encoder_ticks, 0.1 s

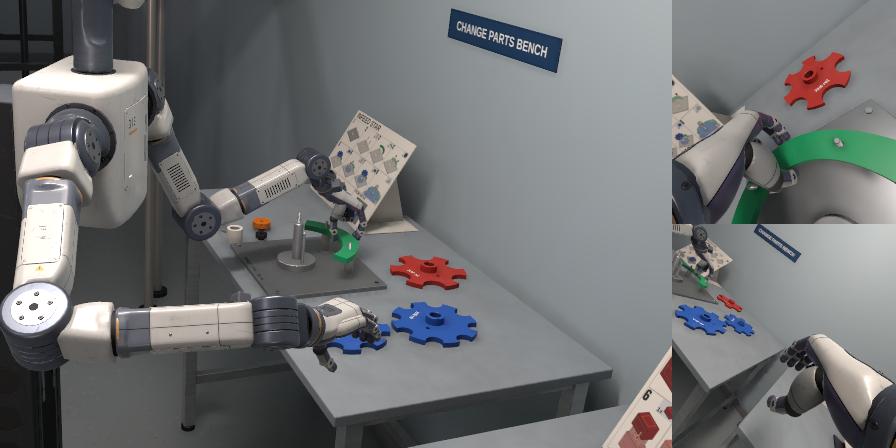R joints 17 60 -15 93 116 -50 -61, 559 -320 213, 31 40 -86, 53 68 50, 56, tips 15 11 125, 21 82 126, 4 82 125, -12 83 122, -27 85 109. L joints 18 17 29 90 7 -77 -1, 541 523 82, 0 -1 -100, -87 -49 1, 46, tips 15 -16 125, 24 -77 126, 7 -77 125, -10 -40 65, -22 -40 58. Torso joints 831. Base. Camera 548 -1542 887, -2 94 -35, 100 5 8
2236,2732,1881,3109,3364,1483,1356,56,15,11,125,21,82,126,4,82,125,-12,83,122,-27,85,109,2248,2239,2379,3072,2130,1174,2034,46,15,-16,125,24,-77,126,7,-77,125,-10,-40,65,-22,-40,58,831,0,0,2048

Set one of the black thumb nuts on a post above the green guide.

2234,2733,1882,3111,3365,1484,1356,56,15,11,125,21,82,126,4,82,125,-12,83,122,-27,84,109,2221,2235,2403,3147,2124,1156,2051,44,15,-16,125,24,-76,126,7,-76,125,-10,-40,65,-21,-39,60,831,0,0,2048
